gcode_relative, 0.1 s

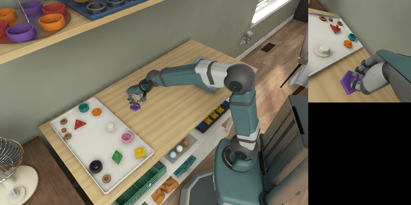R 594 -160 117, 1 -1 -100, 95 -31 2, 8, tips 15 32 124, 24 55 126, 7 55 125. Base. Camera 315 545 898, 17 -67 -72, -97 -22 -2

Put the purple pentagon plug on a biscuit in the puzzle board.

G91 G1 X-14.2 Y-19.4 Z1.8 A-0.2 B0.4 C-2.3 S0.0
